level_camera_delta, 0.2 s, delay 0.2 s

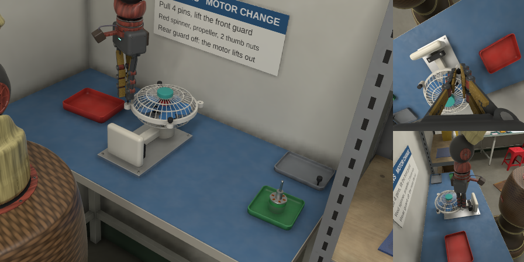R -124 617 1124, -1 100 1, -55 -1 83, 11. Base. Camera 1565, 5 54 84, 100 -9 0

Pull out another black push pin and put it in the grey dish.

R549456488500495501489 B500500500
